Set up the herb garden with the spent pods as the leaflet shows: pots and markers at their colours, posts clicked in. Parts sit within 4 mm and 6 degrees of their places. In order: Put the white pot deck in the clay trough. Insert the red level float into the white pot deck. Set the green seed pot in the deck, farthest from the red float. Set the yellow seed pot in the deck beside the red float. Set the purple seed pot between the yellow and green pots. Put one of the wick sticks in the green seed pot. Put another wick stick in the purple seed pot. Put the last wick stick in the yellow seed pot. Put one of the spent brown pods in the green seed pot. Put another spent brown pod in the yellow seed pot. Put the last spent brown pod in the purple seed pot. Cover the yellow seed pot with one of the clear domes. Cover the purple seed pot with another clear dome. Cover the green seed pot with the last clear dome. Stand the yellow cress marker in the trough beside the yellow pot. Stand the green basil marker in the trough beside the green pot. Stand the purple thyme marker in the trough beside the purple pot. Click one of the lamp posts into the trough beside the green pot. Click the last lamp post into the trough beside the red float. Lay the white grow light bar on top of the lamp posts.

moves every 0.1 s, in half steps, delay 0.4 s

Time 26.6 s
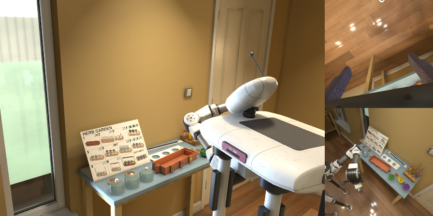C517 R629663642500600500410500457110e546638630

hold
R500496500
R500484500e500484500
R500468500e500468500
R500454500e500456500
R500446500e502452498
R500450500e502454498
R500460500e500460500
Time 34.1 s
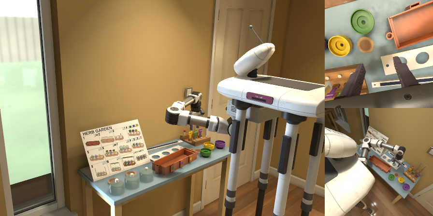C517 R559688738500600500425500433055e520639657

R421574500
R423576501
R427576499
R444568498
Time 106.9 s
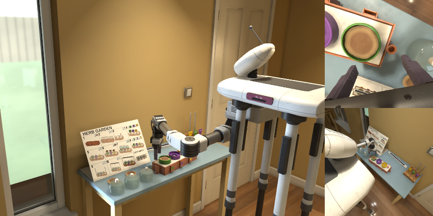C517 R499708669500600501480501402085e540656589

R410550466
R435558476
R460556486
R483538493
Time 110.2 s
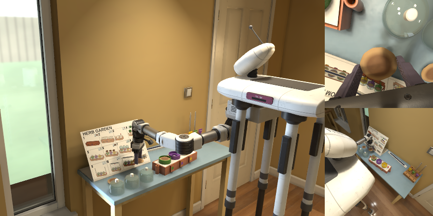C517 R471712663498600500480500402066e534656597

R595490565e489504517
R595492565e487506522
R595492565e484506526
R597494565
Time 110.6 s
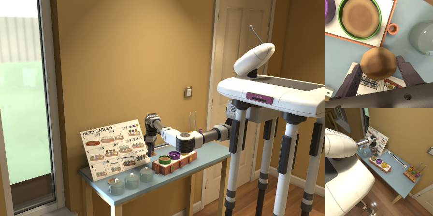C517 R491706676499600500480500402066e534654596

R595498565
R595498565
R593502565
R590508562
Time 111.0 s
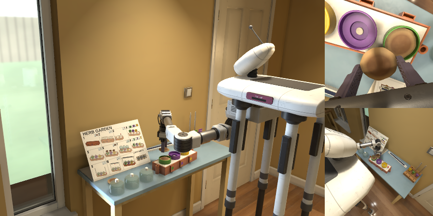C517 R509705687499600500480500402066e532654600

R575516552e479514562
R555522537
R532518519
hold
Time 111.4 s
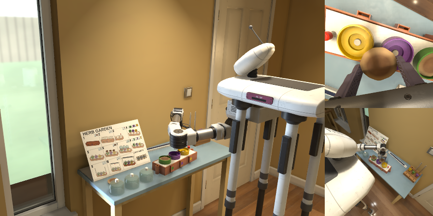C517 R532705702500600500480500402066e527654610

hold
hold
hold
R500506500
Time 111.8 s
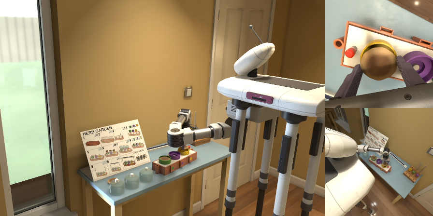C517 R542708708500600500480500402066e523657620

R500514500
R500520500
R500518500
R500510500
hold
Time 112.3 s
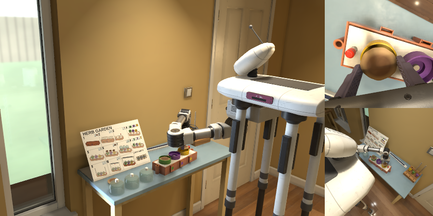C517 R542708708500600501480501402066e523657620

hold
R500500500500500500510
hold
hold
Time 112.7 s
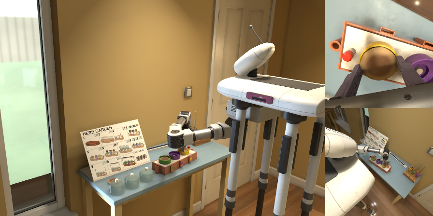C517 R542712708500600501480501402066e524658619

hold
hold
hold
R484478487500498500505
R464458472500496500507
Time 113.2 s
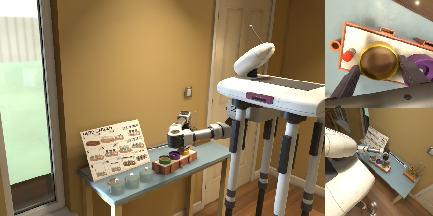C517 R542712708500600501480501402077e524658619

R436460452500494500500
R418476439500492500500e526490435
R409490432500492500500e530498436
R407498429500492500500e531502442
R407502429500490500500
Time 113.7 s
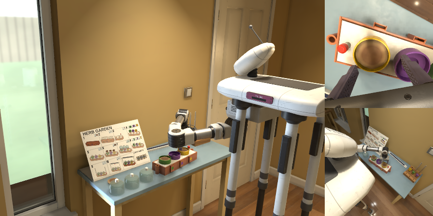C517 R538708706500600501481501402083e524656616

R407506429498490500503
R407510429498492502500
R407510429500492502500
R407510429500490502500
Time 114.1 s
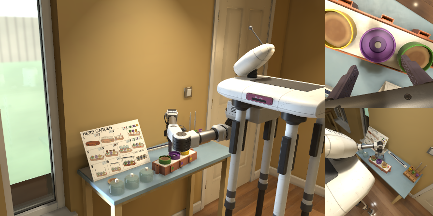C517 R517705691500600501487501401083e530655603

R407512431500490500500e510506487
R409514432500492500500e505508495
R409516432500492502500e500504500
R409516430500490502500e497504504
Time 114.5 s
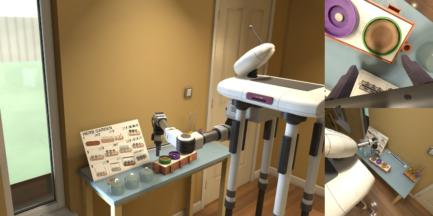C517 R500706678500600501493501400084e535654595

R409516432500490502500
R409518432500492502500
R409520434498492502500
R409522434498490502500
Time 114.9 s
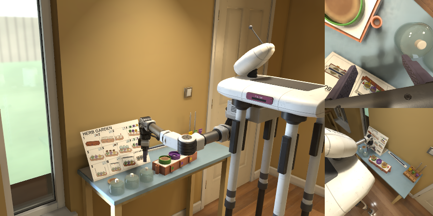C517 R478709662500600501500501400086e536655593

R409526434500492502500
R409532434500492502500
R414538439500492502500
R434546454500494502500
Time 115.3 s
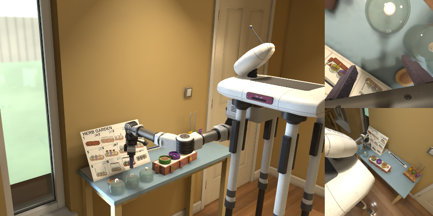C517 R461712649499600500506500400086e534655596

R456548469498496502500
R478532487498498502500
hold
R498502502
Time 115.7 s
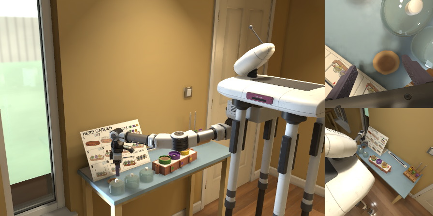C517 R441718635499600500512501401086e528656608

hold
hold
hold
hold
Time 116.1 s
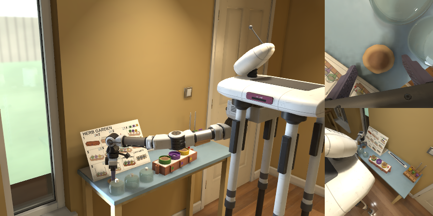C517 R435725631498600500514500401086e525659616

R500520500
R500536500500500500489
R500534502
R498518502
hold
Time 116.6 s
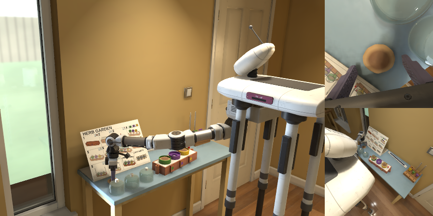C517 R435725631498600500514500401086e525659616

R500502500
hold
R500500500500500500460
R500500500500500500460
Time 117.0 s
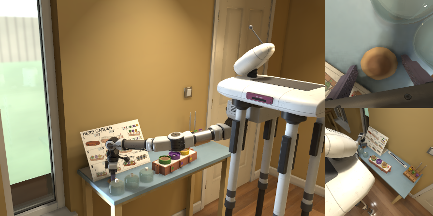C517 R435731631498600500514500401086e525662618

R500500500500500500490
R500500500500500500490
R500500500500500500490
hold
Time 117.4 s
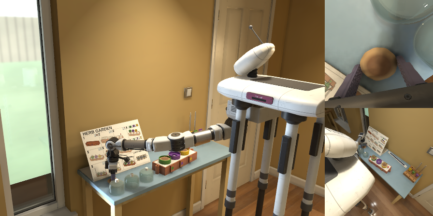C517 R435731631498600500514500401067e525662618

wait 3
R507470505
R517442511
R539430526
R562436542
R579448552e535490430
R584460557
R586470561
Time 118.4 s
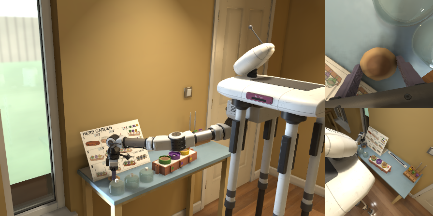C517 R436727632498600499514500401066e526659614

R588474562
R590478562
R590480562
R590484562
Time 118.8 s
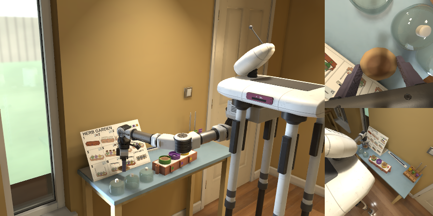C517 R452714642498600499514500401066e532656599

R590486562
R590488562e505506495
R589488564e500510502
R589490564
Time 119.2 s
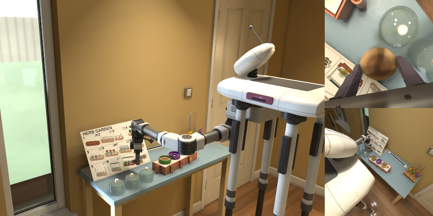C517 R471710655498600500514500401066e537655592

R589492564
R590494562
R590494562
R590498562
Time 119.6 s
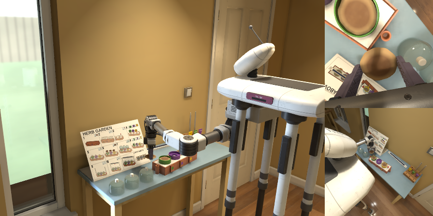C517 R490707667499600500514500401066e538655591

R588502562
R571512549
R551518536e487520522
R528514518e494520511
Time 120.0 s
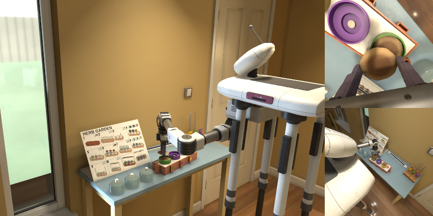C517 R510706680499600500514500401066e536655594

R509506507e497508504
hold
hold
R500506500
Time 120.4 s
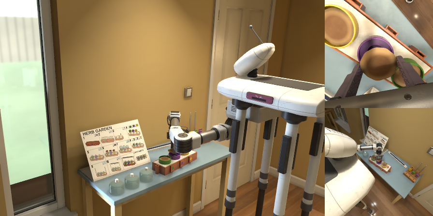C517 R524707689499600500514500401066e532657600

R500514500
R500520500
R500518500
R500510500
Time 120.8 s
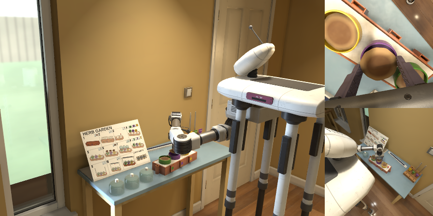C517 R526708691500600500514500401066e531658601

hold
hold
R500500500500500500511
hold
